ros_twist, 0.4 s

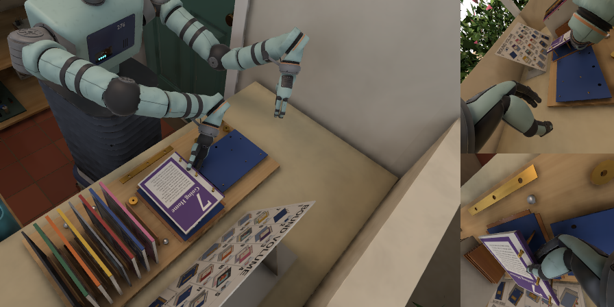R 559 -135 81, 26 -96 -3, 7 5 -100, 1, tips 14 32 105, 19 45 105, 3 46 105. L 659 177 167, 0 0 -100, -53 85 0, 39, tips 12 -14 104, 18 -65 105, 4 -65 106. Base. Camera 910 -555 858, -29 55 -78, 81 58 10

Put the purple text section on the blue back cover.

right_twist: {linear: {x: 0.000, y: -0.002, z: -0.039}, angular: {x: 0.57, y: 0.12, z: 0.00}}
right_gripper: {position: 0.000}
right_thumb: {thumb_x: 0.000, thumb_y: 0.000, thumb_z: 0.000}
right_index: {index_x: 0.000, index_y: 0.000, index_z: 0.000}
right_middle: {middle_x: 0.000, middle_y: 0.000, middle_z: 0.000}
left_twist: {linear: {x: 0.000, y: 0.000, z: 0.000}, angular: {x: 0.00, y: 0.00, z: 0.00}}
left_gripper: {position: 0.039}
left_thumb: {thumb_x: 0.000, thumb_y: 0.000, thumb_z: 0.000}
left_index: {index_x: 0.000, index_y: 0.000, index_z: 0.000}
left_middle: {middle_x: 0.000, middle_y: 0.000, middle_z: 0.000}
cmd_vel: {linear: {x: 0.000, y: 0.000}, angular: {z: 0.000}}
